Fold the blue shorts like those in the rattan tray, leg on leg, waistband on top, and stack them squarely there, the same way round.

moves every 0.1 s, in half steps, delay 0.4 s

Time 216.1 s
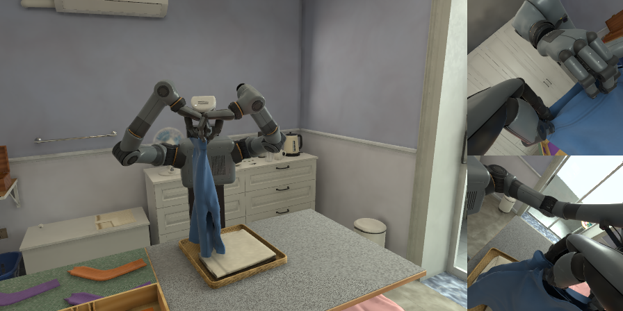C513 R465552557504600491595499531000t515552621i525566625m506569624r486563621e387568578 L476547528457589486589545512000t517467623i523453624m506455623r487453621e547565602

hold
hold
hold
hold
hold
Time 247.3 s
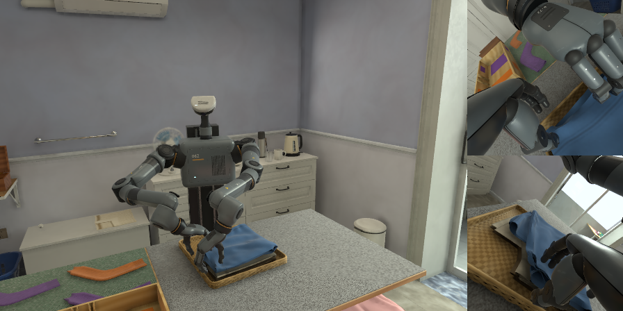C513 R465658536517598508587481545050t517513624i527580625m506580625r484580621e379612584 L479658509513599506594486532047t517485623i526421624m506421624r485421621e520599595

R501446502497500508500 L501448502497500514500e538484502
R501440502497500508500 L503440501496500512500
R503442503496500506500 L505442502496500512500
R503446503496500506500 L506446504496500512500
R503456503498500505500 L506458504497500510500
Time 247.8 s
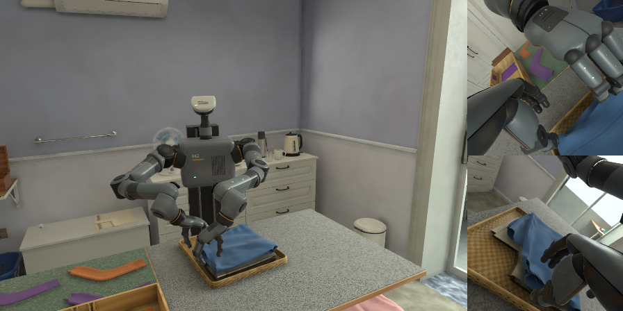C513 R463649535511599506588488545050t517513624i527580625m506580625r484580621e378607583 L478649508502600503595497532047t517485623i526421624m506421624r485421621e527598596

R505470502500500504500 L505470502499500507500
R503484501 L503484501
hold
hold
R500500500
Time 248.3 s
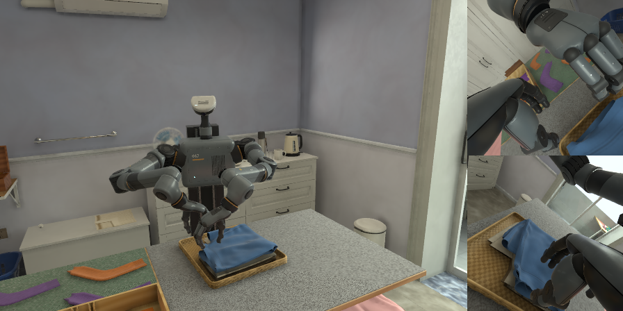C513 R464635536506600502589494545050t517513624i527580625m506580625r484580621e379601581 L479635509492600499595507532047t517485623i526421624m506421624r485421621e536595597

hold
hold
hold
R502500499
hold
hold
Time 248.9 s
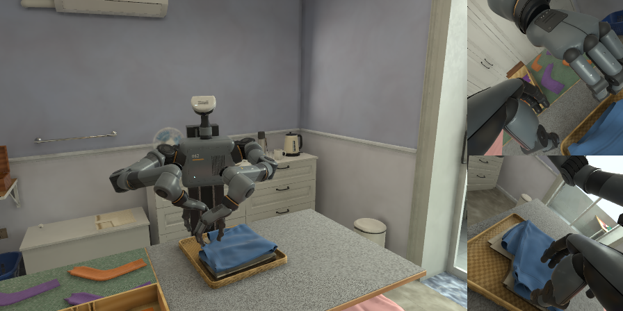C513 R464634536505600503589494545050t517513624i527580625m506580625r484580621e379600581 L479634509491600499594508532047t517485623i526421624m506421624r485421621e537595597

R501500502
hold
R501502502498500501500 L503500501
R502506506e494496502 L508504503
R505512511499500503500e494496502 L516508507501500497500
R509516516498498505500 L522510511501500493500
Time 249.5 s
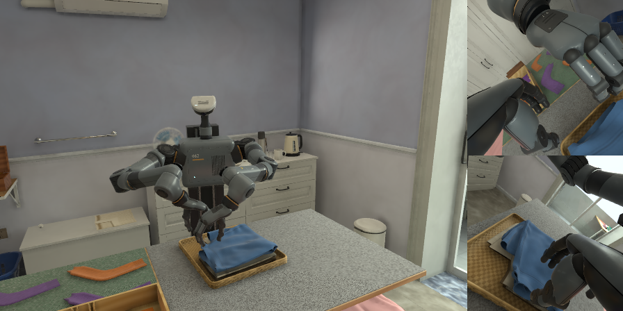C513 R465634536505600503589494545050t517513624i527580625m506580625r484580621e379600581 L479634508491600499594508532047t517485623i526421624m506421624r485421621e537595597

R510520520496498506500 L528512515503502490500
R511526521496500506500 L533518517503500490500
R510528520497500508500 L532522515503500490500
R510530520495500509500 L532524515503500490500
R511530517495500509500 L529524514504500490500
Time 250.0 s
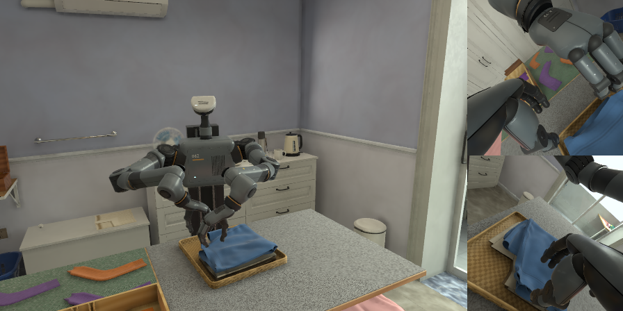C513 R466637538502600501589498546050t517513624i527580625m506580625r484580621e379600581 L483636510495600500595505532047t517485623i526421624m506421624r485421621e539596598

R509530516497498508500 L529526514504500490500
R509532516496498506500 L525526514504502490500
R510534513496500506500 L524528512503500490500
R509536511496500506500 L524530512503500490500e512502504
R509536511497500508500 L525534514504500490500
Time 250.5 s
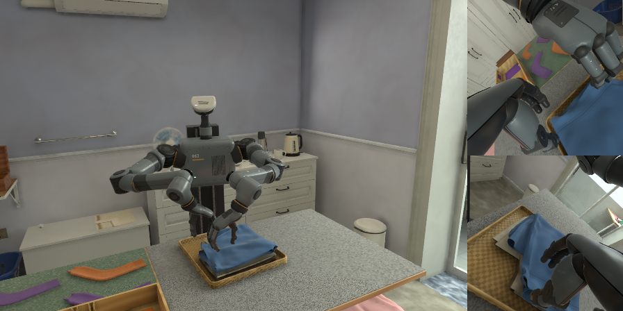C513 R468645543495600497589506546050t517513624i527580625m506580625r484580621e379602581 L492642514504600503595495532047t517485623i526421624m506421624r485421621e545598600

R504534509497500508500 L524536512504500490500
R500530504496500506500 L521538509504500490500
R491528499497500503500 L510536504504500490500
R478522494499500503500 L497534499503500490500
R469514487499500503500e485494506 L484526492501500493500
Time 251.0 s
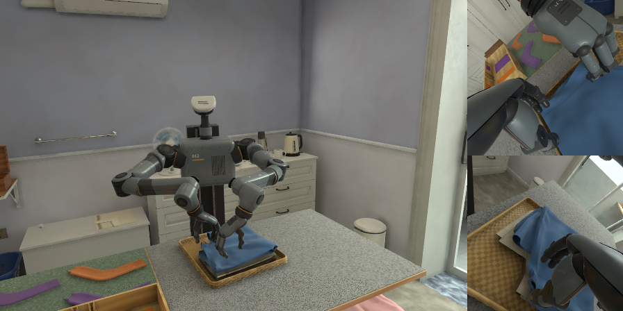C513 R470654546488599494588514546050t517513624i527580625m506580625r484580621e381605581 L499650518514599506594485531047t517485623i526421624m506421624r485421621e549599601

R468508485e483490507 L471518486500500496500
R471504486 L467508483
R471502488 L469504482
R476500488i500499500m500499500 L472502485
R481502490 L478500489
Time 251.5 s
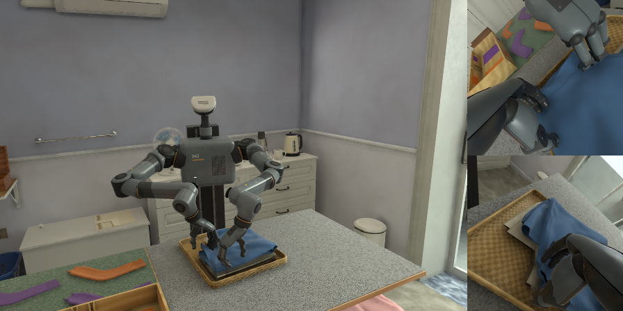C513 R466660544485598492587517546050t517513624i527580625m506580625r484580621e379606582 L499659517521597509592477531047t517485623i526421624m506421624r485421621e545602601

R487502495 L489500494
Rm500498500
R499500498 L497498499
hold
Rm500498500
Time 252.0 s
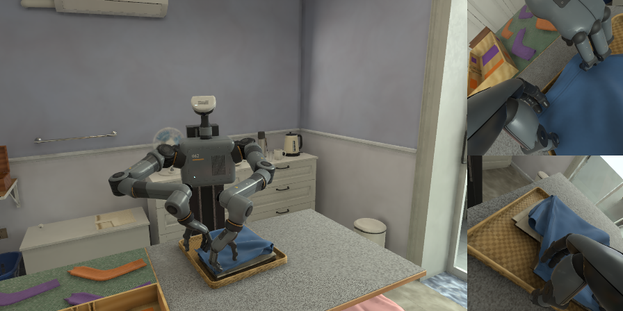C513 R460661542485599492587517546051t517513624i527580625m506581625r484580621e376605584 L492660514522597509592477531047t517485623i526421624m506421624r485421621e535601597

Rm500498500 L500500500
hold
R500502500i500499500 L500502500
Rm500497500r500500499 L500504500
R497504499 L500506500
L502506499
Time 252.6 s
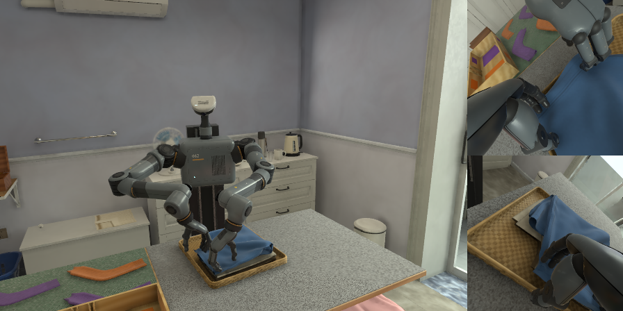C513 R459661541485599492587517546050t517513624i527580625m506581625r484580621e376604584 L492660514522597509592477531047t517485623i526421624m506421624r485421621e534601597

Rm500498499 L503506501
L501506502
R497504499r500500501 L500506500
L500506500
hold
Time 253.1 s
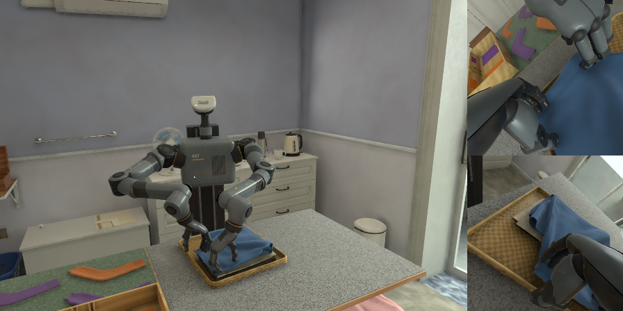C513 R459661541485599492587517546050t517513624i527580625m506580625r484580620e376605584 L492661514522597509592477531047t517485623i526421624m506421624r485421621e534601597

Ri500500499
R500504500 L503506501m500500501
Rm500499500
hold
Ri500500501 Li500500501
Rm500499501
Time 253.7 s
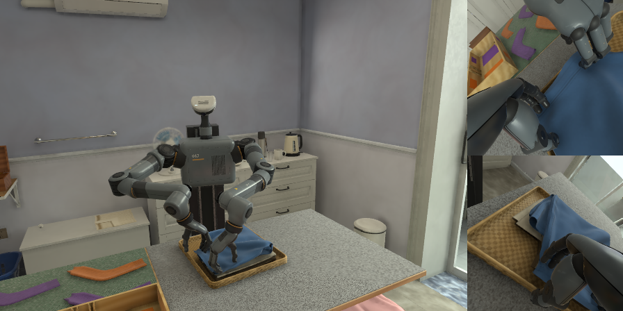C513 R459661541485599492587517546049t517513624i527579624m506580624r484580621e376605584 L492662514521597508592477531047t517485623i526422624m506422624r485421621e534601597

Lm500499500
hold
R500502500 Lr500501500
R503502501
R506502504i500501500m500500501
R510502504m500501500 Li500499499
R513502505r500501500
R516502507
R518502508
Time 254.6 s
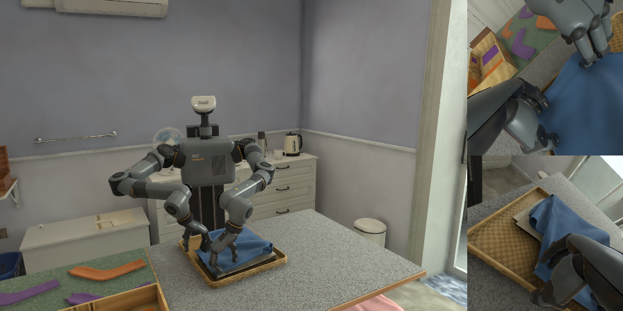C513 R459661542485599492587517546049t517513624i526579625m506579625r484580621e376605584 L492662514521597508592477531047t517485623i526422625m506422625r485421621e534602597

R516500508m500502500
R514500507
R511500506 Lm500498501
R510500503 Li500499501
R507500501
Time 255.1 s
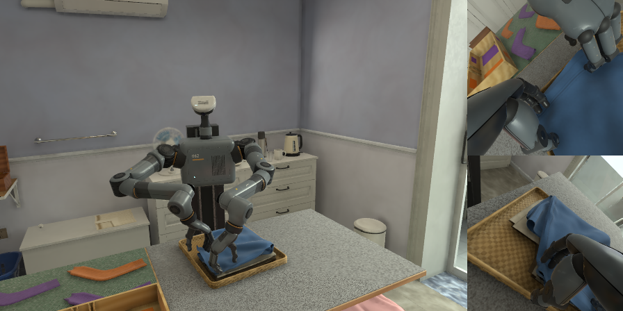C513 R463661543485598492587517546049t517513624i527580625m506579625r484580621e378605583 L492662514521597508592477531047t517485623i526422624m506422624r485422621e534602597

hold
Rm500499500
hold
Lm500499500
hold
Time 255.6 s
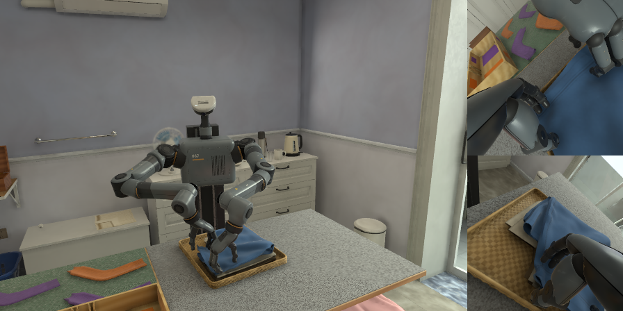C513 R465661544485598492587517546050t517513624i527580625m506580624r484581621e379606582 L492662514521597508592477531047t517485623i526422625m506422625r485422621e534602597

R500502500 L501504502
R503502501 L501502502r500499500
R503502503 L503502503
R505502502 L506502504
R508502503m500501500 L509502505m500499500
R509502505 L511502506i500500499r500501500
R509502505 L511502506i500501499
R509502505 L511502506
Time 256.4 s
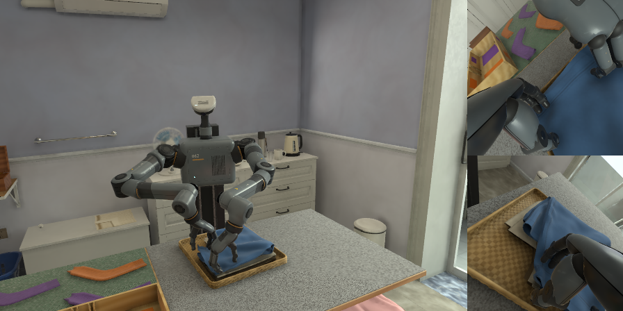C513 R466661545485598492587517546049t517513624i527580625m506579624r484581621e379606582 L492662514521597508592477531047t517485623i526421625m506421625r485421621e535602597

R508502503 L509500505i500501500
R506502504m500502501 L508500503m500501500
R505502502 L505500502
Ri500502500
R503502501m500503501 L503500501
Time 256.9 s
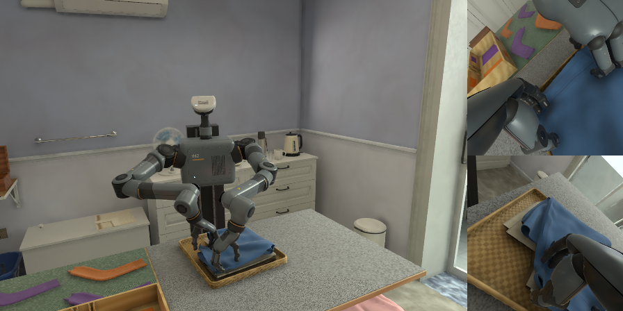C513 R468662546485598492587517546049t517513624i526579625m506579624r484581621e380607582 L494662515521597508592477531048t517485623i526421624m506420625r485422621e538602598

Lm500501500
hold
Ri500503500
Rm500503500
R500498500m500504500 L500490500
R500494500 L500480500
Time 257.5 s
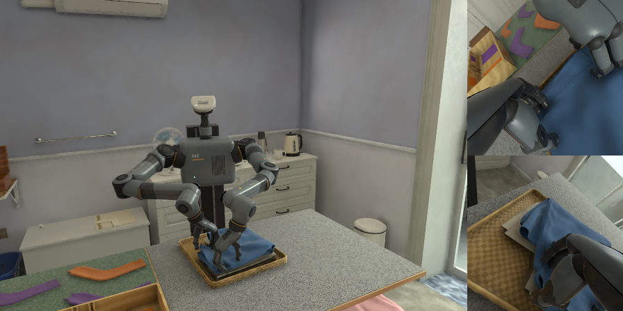C513 R469662546485599492587517546049t517513624i526579625m506579625r484581621e381607582 L496661516522597509592477531047t517485623i526422624m506421625r485422621e539602599

R502486499 L503466501
R500480500 L505458502
R500476500i500499500m500498500 L509454505
R500476500 L513456512
R500474500 L527458519501500502500
R500474500i500499500m500499500 L539462527
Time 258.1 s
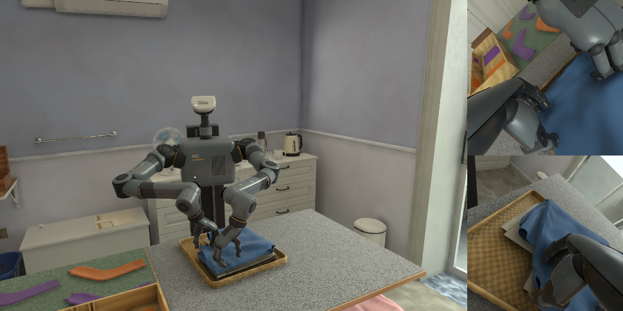C513 R469660546485599492587517546052t517513624i527581625m506583625r484581621e381606581 L496656516522597509592477531047t517485623i526422624m506422625r485422621e540601599

R498472501 L548466534501500502500
R496472500 L552472537
R490474497 L552484537501500502500e557496533
R487478495 L551492535e552494533
R482486492 L551498535
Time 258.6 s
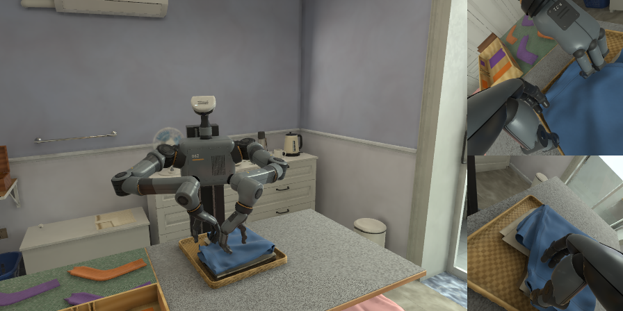C513 R469653546485599492587517546050t517513624i527580625m506581625r484581621e380604581 L503645521521597508593478531047t517485623i526422624m506422625r485422621e549598602

R477496492 L551500535502500499500
R477500492 L553502535
R480504493 L553500535502500499500
R484512493 L553502535
R488520496 L550504534
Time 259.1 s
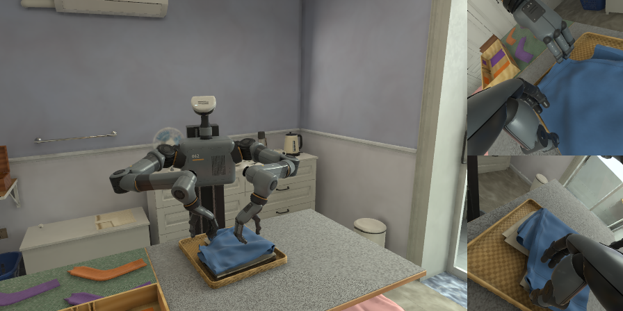C513 R465647545485598492587517546050t517513624i527580625m506580625r484581621e378601581 L517642530520598508593479531047t517485623i526422624m506422625r485422621e565597611

R491526499 L546506529501500497500
R493528499 L543514526
R495528498 L537530522501500497500
R495526498 L531544518501500497500
R497524497 L520550511
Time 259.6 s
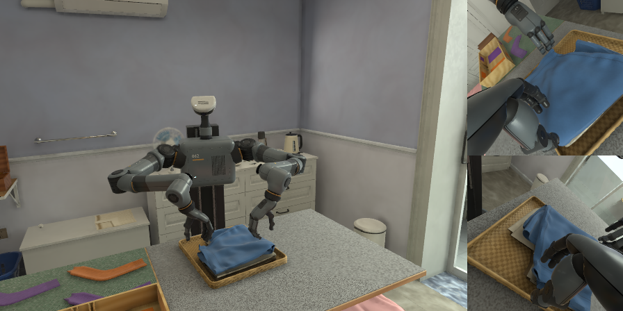C513 R461650543485599492587517546050t517513624i527580625m506580625r484581621e376602583 L531642539521597508593478531047t517485623i526422624m506422625r485422621e575597621

R497520499 L512544508502500499500e503510507
R497514499 L506534504e502504504
R497510499 L503524501
L500514500
hold
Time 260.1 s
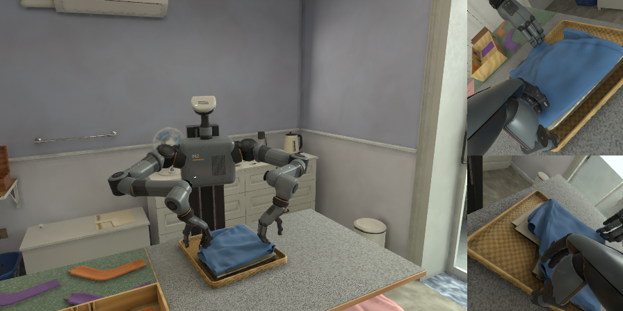C513 R460658543485599492587517546050t517513624i527580625m506580625r484581621e375604584 L539652544523597509592476530047t517485623i526422624m506422625r485422621e580600628

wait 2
R500502500 L501502502
Lm500499500
R500502500 L501504502
R500502500 L500504500
R500504500 L502504499
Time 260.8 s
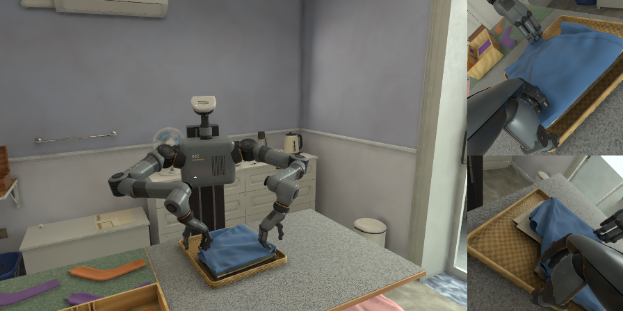C513 R459659543485599492587517546050t517513624i527580625m506580625r484581621e375605584 L539656544523597510592476530047t517485623i526422624m506422625r485422621e580601628

L502504499
R500502500 L501504502
R500502500r500499500 L501504502
R500504500
hold
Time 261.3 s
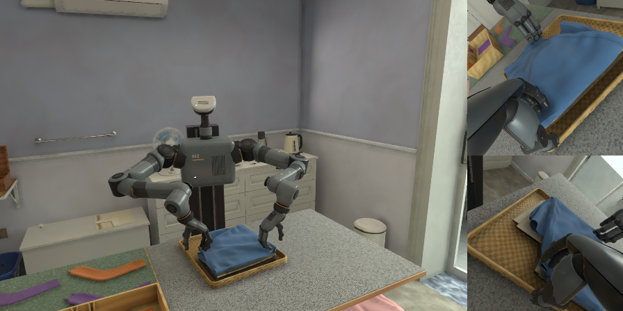C513 R459660543485599492587517546050t517513624i527580625m506580625r484581621e376606584 L540657544523597510592476530047t517485623i526422624m506421625r485422621e580601628

L500504500i500499501m500501500
R500502500
hold
R499502498r500501500
hold
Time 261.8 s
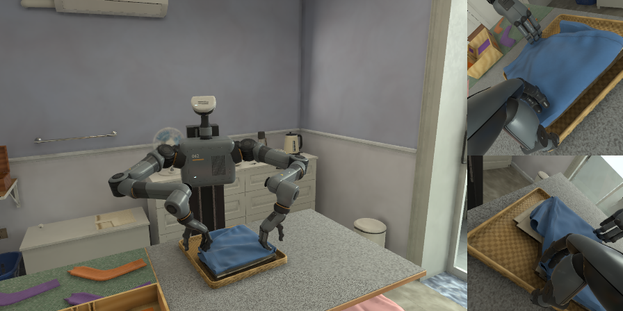C513 R459660543485599492587517546050t517513624i527580625m506580625r484580621e376606584 L540658545523597510592476530047t517485623i526422624m506421625r485422621e580601628

R500502500 Li500499500
hold
hold
hold
hold
Li500498499
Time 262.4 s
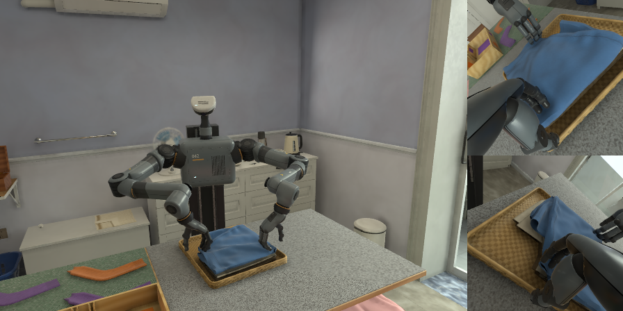C513 R459661543485599492587517546050t517513624i527580625m506580625r484580621e375606584 L540658545522597509592476530047t517485623i526422625m506422624r485422621e580602628

hold
Rt500498500i500502500m500501500r500503500 Lt500502500i500496499m500498500r500498500
R500496500t500493500i501507500m500508500r499509500 L500494500t500507500i501490500m500491500r499492500
R500488500t500487500i501513500m500516500r499516499 L500484500t500513500i502483500m500484500r499487500
R500478500t500484500i502516500m500523499r498522498 L500470500t500516500i502477499m500478499r499484500
R500468500t500487500i501512500m500518499r499513500 L500458500t500514500i502481498m500482499r499487500
R500460500m500506500r500504501 L500450500t500509500i501494500m500493500r499492500
R500456500i500502500m500498501r500497501 L501446502i500503501m500501500
R500456500m500496501 L505446507497498503500
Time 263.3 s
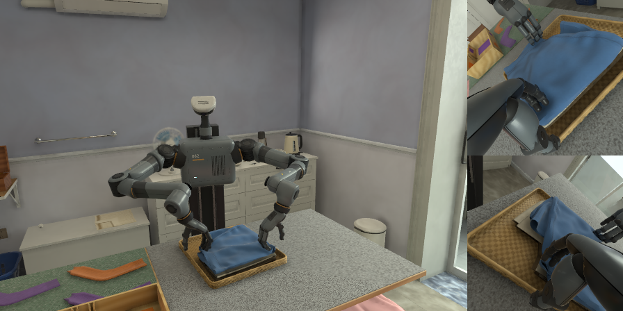C513 R459660543485599492587517546063t517507624i527587625m506587625r484589621e375606584 L540657545523597510592476530062t517491623i527412624m506414625r484415621e580601628

R499458503501502497500 L510450515497498508500i500503501m500502500r500499500
R497456508502502495500 L518452527497498508500
R492456512502502495500 L522452539497498508500
R489458515503502497500 L527454545495498509500
R487460520505502496500 L528460547496498510500
